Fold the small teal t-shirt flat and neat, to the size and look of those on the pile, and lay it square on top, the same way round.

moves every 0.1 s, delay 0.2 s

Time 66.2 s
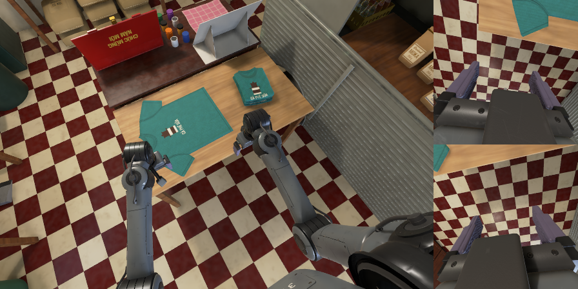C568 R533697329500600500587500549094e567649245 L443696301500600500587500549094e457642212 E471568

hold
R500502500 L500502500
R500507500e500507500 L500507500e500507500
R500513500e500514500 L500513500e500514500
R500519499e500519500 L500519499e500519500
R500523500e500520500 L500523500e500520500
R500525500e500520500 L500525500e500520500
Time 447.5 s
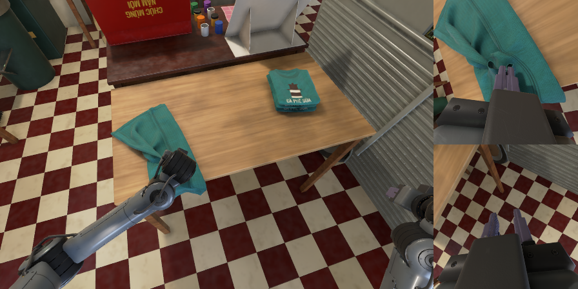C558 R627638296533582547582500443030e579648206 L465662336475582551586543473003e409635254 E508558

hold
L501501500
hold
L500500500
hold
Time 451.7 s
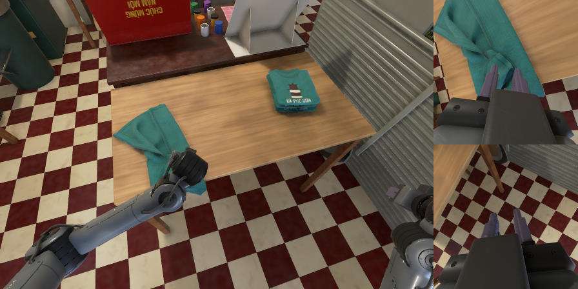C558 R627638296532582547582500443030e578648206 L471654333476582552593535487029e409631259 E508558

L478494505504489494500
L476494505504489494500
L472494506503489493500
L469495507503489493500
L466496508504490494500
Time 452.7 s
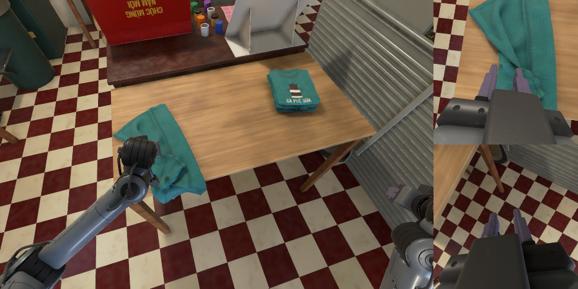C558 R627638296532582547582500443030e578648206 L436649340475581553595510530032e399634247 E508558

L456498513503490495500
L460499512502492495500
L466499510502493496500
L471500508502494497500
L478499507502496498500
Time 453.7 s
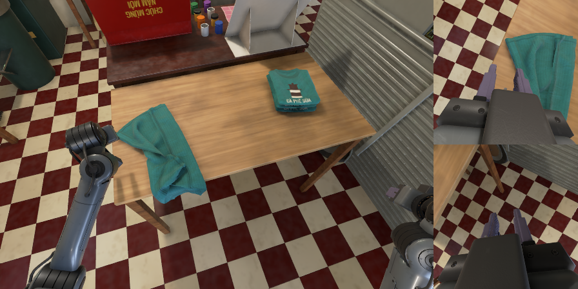C558 R627638296532582547582500443030e579648206 L406648349474581552586495551035e410641242 E508558

L500500501
L499502504500498499500
L498505508498495498500
L498509513497491497500
L496512517496489496500
L496513518495488496500
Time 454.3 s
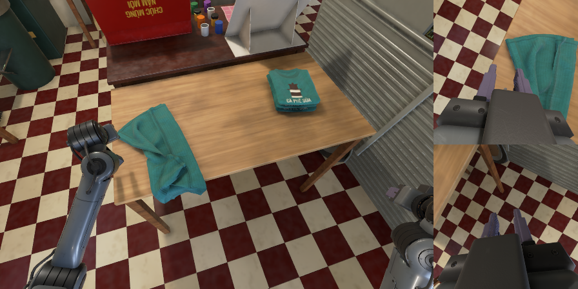C558 R627638296533582547582500443030e579648206 L405650352472583549583494556035e410639247 E508558

L497513519495488495500
L496514519496488495500
L497514518496488496500
L496513518495488496500
L496512518495489496500
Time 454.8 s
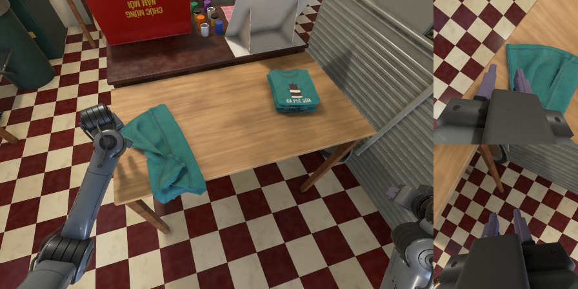C558 R627638296533582547582500443030e579648206 L403658362470589535567494574035e416632261 E508558

L498509514497491497500
L499507509498494498500
L499504504499497499500
hold
hold
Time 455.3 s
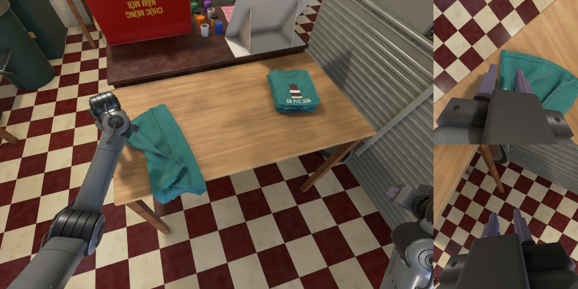C558 R627638296533582547582500443030e579648206 L402663369470593523553496585035e422625271 E508558

hold
L498500499 B500500499
L496500498500499500500 B500500497
L493500496 B500500495
L491500495500498500500 B500500493
L489500494 B500500491
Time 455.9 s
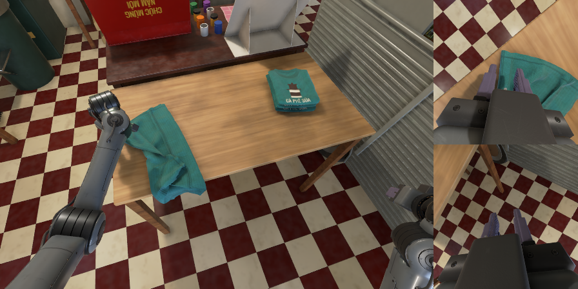C558 R627638296532582547582500443030e579648206 L401663369470593523552495585035e421625271 E508558

L487500492500498500500 B500500489
L484500491500497500500 B500500487
L482500490500497500500 B500500486
L481500489500497500500 B500500484
L479500487500496500500 B500500483
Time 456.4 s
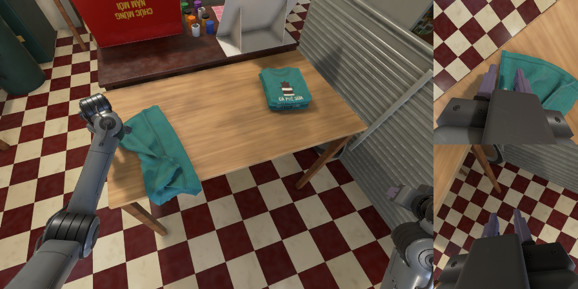C558 R627638296532582547582500443030e579648206 L393663365469593522549495587035e417627268 E508558

L478500486500496500500 B499500481
L476501484500496500500 B499499480
L476500483500496500500 B500499479
L476500483499496500500 B500500479
L475499483500496500500 B500500478
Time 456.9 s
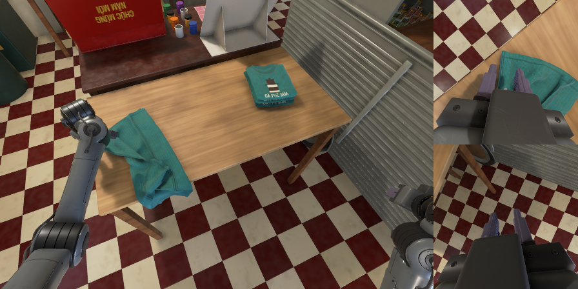C558 R627638296532582547582500443030e579648206 L381663357468593520542495591035e411629263 E508558

L474500481500495500500 B500500477
L474501479500495500500 B500500477
L475500480500495500500 B500500477
L475500479500495500500 B500500476
L476500479500496500500 B499500477
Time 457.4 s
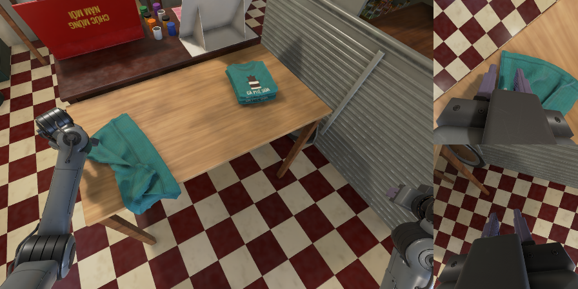C558 R627638296532582547582500443030e578648206 L367663346467593517534495594035e404631256 E508558

L477500479499496500500 B499500478
L478500479500495500500 B500500478
L479500480500495500500 B500500478
L481500481500496500500 B500500480
L481500481500497500500 B500499481
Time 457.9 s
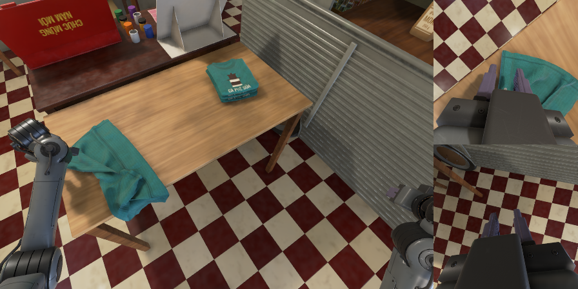C558 R627638296532582547582500443030e579648206 L354663335465593514525495597035e398633248 E508558

L482500481500497500500 B500499482
L485500484500496500500 B500500484
L487500485 B500500485
L487500487500498500500 B500500487
L490500488500497500500 B500500489
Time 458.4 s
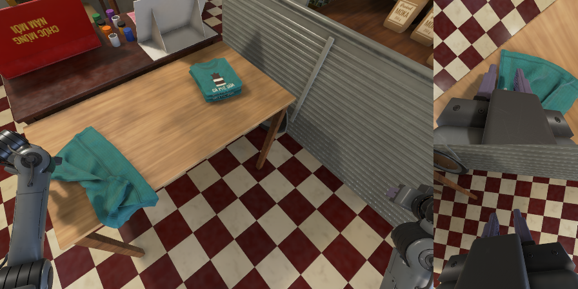C558 R628638296532582547582500443030e578648206 L344663325465593511519495598035e395634242 E508558

L492500490 B500500490
L493500492499499501500 B500500492
L495500494499499500500 B500500494
L497500496500499500500 B500500496
hold
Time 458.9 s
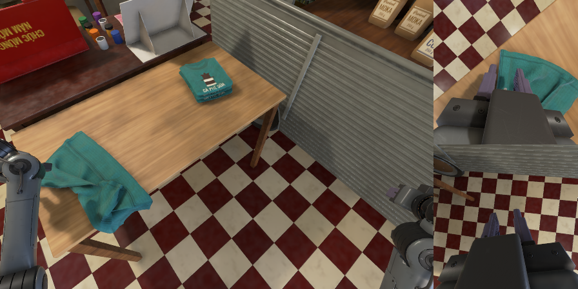C558 R627638296532582547582500443030e578648206 L339663319464593510516496599035e393634239 E508558

hold
hold
L497502500499500499500
L494504500499500498500
L491507501499500497500
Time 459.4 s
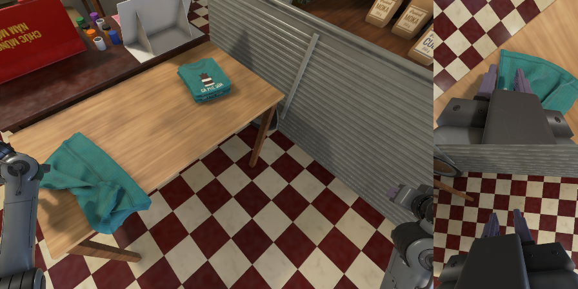C558 R627638296532582547582500443030e579648206 L338663318464593509515496599035e393634239 E508558

L490510501498499496500
L492512501497499495500
L494513500497500495500
L496513500498500496500
L499513500499500497500
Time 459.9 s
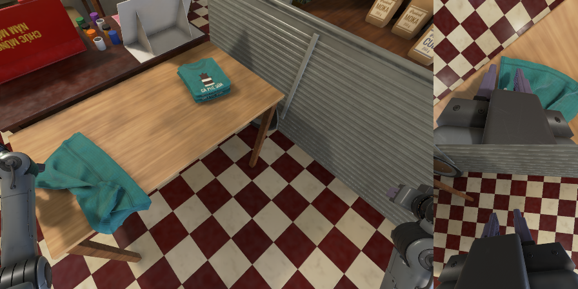C558 R627638296532582547582500443030e579648206 L334669318472596505514499599035e395633245 E508558

L500513500
L500514499
L500511500
L500508500500500500495
L500504501
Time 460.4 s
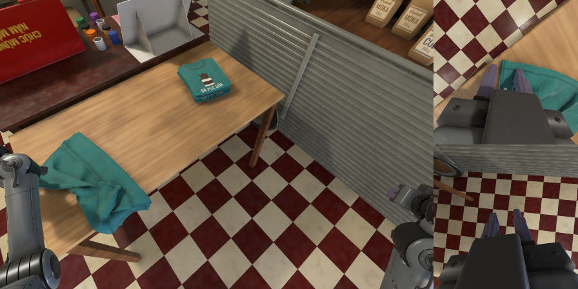C558 R627638296533582547582500443030e579648206 L333676318475597504514500599035e398633247 E508558

L500501503500500500490
L501501503
L501501503500500500484
L501501503
L501501502500500500493
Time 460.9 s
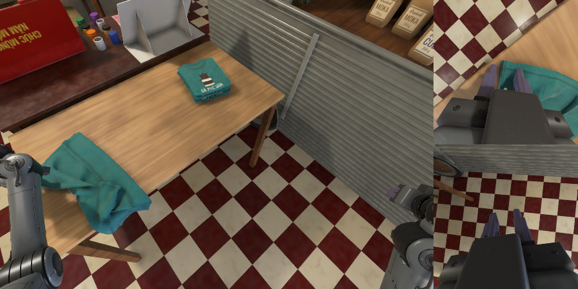C558 R627638296533582547582500443030e579648206 L334677320475597504514499599020e399633249 E508558

L501500502
L501500503500500500494
L500500504500500500494
L500500504500500500495
L500500503
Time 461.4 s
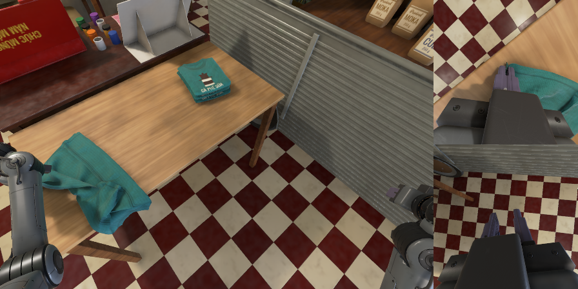C558 R627638296532582547582500443030e579648206 L334677321475597504514499599004e399632250 E508558

hold
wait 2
L499499500500501501500
L498497501500502501500
L496495502500503502500
L495493504501504502500
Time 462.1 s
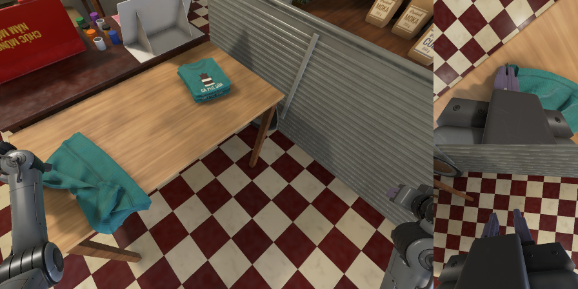C558 R627638296532582547582500443030e579648206 L334677322474596504515500599003e399632251 E508558

L494491505501506503500
L493490507502507504500
L492490508502507504500
L493489509501507503500
L493488510501508504500
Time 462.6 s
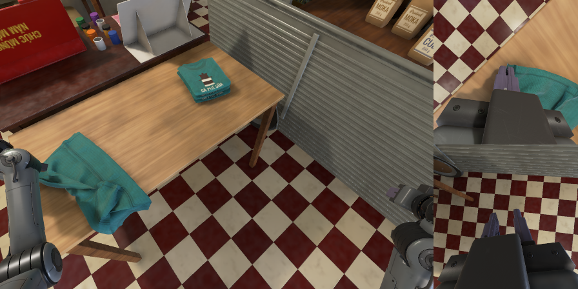C558 R627638296532582547582500443030e579648206 L330672325469595509525498597003e399632251 E508558

L494487513501509505500
L497487515501509505500
L499488517501510505500
L501490518501510505500
L503493517500509504500
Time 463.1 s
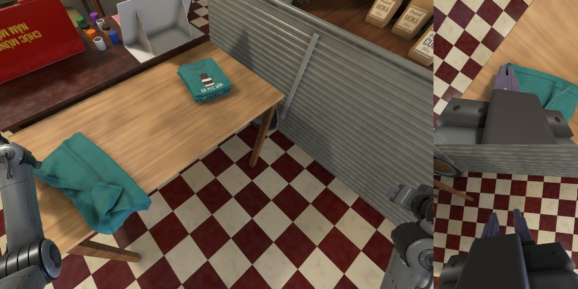C558 R627638296532582547582500443030e579648206 L327666332464592516540500591003e398630253 E508558

L504497516499508504500
L506501515499506505500
L508503516499505505500
L510505516498505504500
L510506515498505503500
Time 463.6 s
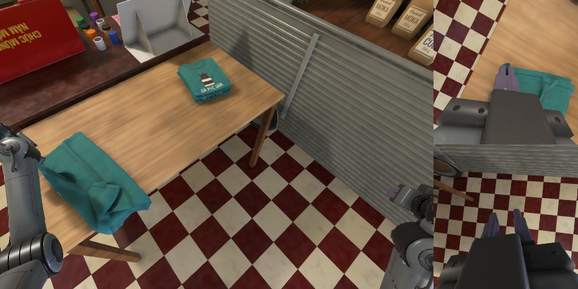C558 R627638296533582547582500443030e579648206 L330664341459589521553505584003e399628256 E508558

L510506512499504503500
L508505509499503503500
L506504505
L503502503
hold
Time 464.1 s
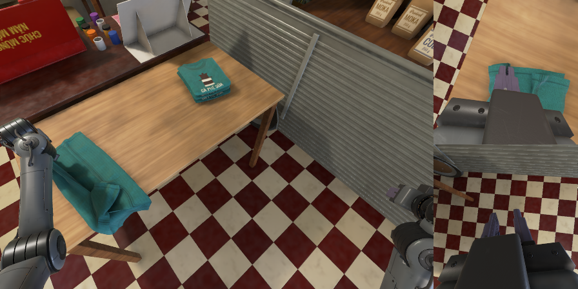C558 R627638296533582547582500443030e579648206 L335667348455587521559511580003e401628258 E508558

hold
hold
hold
L502503500498500500500
L504507501496500500500
L506511501495500500500
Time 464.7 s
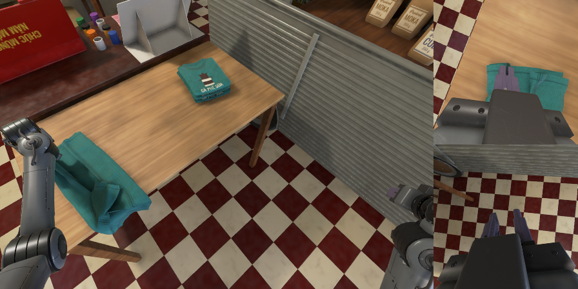C558 R627638296532582547582500443030e579648206 L336668348455587520559512580003e401627259 E508558

L507513501495500500500
L506512500495500500500
L504510500496500500500
L502508500
L502507501
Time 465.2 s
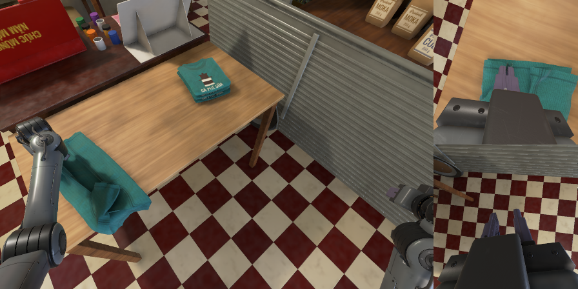C558 R627638296533582547582500443030e579648206 L339674349455588512558519579003e401625262 E508558

L502506500
L501504500
L501502501
L502501503500501500500
L504501506501502500500
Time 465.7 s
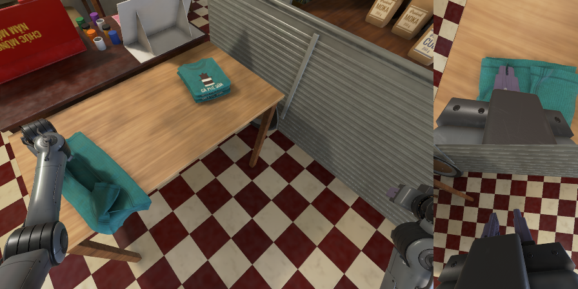C558 R627638296532582547582500443030e579648206 L339676349455588512558519579003e402625262 E508558

L505501508501503500500
L506501508500504501500
L506501509501504501500
L506502509501504500500
L506501509501504500500
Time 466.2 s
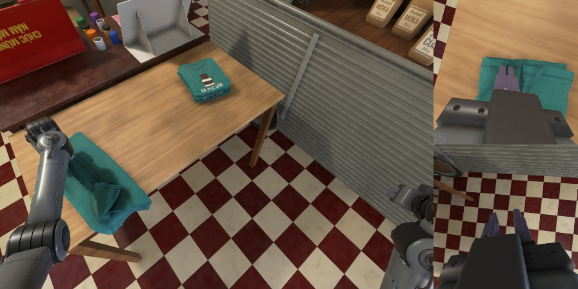C558 R627638296532582547582500443030e579648206 L342676353454588516563519576003e403625263 E508558

L506501509501504500500
L506501509501503500500
L506501509501503500500
L506501509501504501500
L506501509501504501500
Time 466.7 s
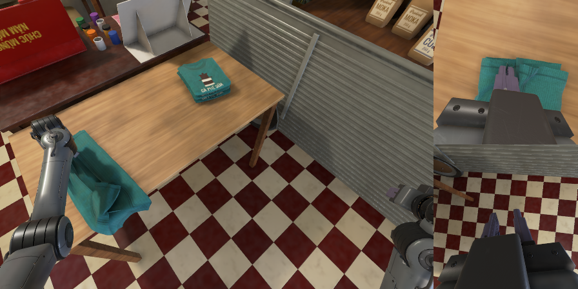C558 R627638296532582547582500443030e579648206 L345676358455587520567518572003e405624265 E508558

L505501508501503500500
L504501506500502500500
L503501504500502500500
L502501502
hold
